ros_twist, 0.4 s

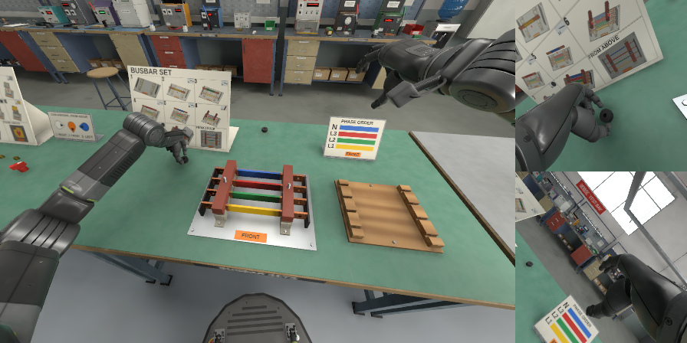R 527 -299 321, 63 -10 -77, 76 24 60, 79, tips 15 0 125, 24 94 125, 7 94 125, -10 40 66, -22 39 59. L 629 252 26, 0 0 -100, -100 0 0, 22, tips 15 -21 124, 16 -73 125, 6 -44 75, -10 -40 66, -21 -39 60. Base. Camera 117 -6 482, 68 -5 -74, -6 -100 0

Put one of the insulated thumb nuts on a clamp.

right_twist: {linear: {x: 0.000, y: 0.000, z: 0.000}, angular: {x: 0.00, y: 0.00, z: 0.00}}
right_gripper: {position: 0.079}
right_thumb: {thumb_x: 0.000, thumb_y: 0.000, thumb_z: 0.000}
right_index: {index_x: 0.000, index_y: 0.000, index_z: 0.000}
right_middle: {middle_x: 0.000, middle_y: 0.000, middle_z: 0.000}
right_ring: {ring_x: 0.000, ring_y: 0.000, ring_z: 0.000}
right_little: {little_x: 0.000, little_y: 0.000, little_z: 0.000}
left_twist: {linear: {x: 0.000, y: 0.001, z: -0.018}, angular: {x: 0.00, y: 0.00, z: 0.00}}
left_gripper: {position: 0.014}
left_thumb: {thumb_x: 0.000, thumb_y: -0.007, thumb_z: 0.000}
left_index: {index_x: 0.000, index_y: 0.008, index_z: 0.000}
left_middle: {middle_x: 0.000, middle_y: 0.000, middle_z: 0.000}
left_ring: {ring_x: 0.000, ring_y: 0.000, ring_z: 0.000}
left_little: {little_x: 0.000, little_y: 0.000, little_z: 0.000}
cmd_vel: {linear: {x: 0.000, y: 0.000}, angular: {z: 0.000}}
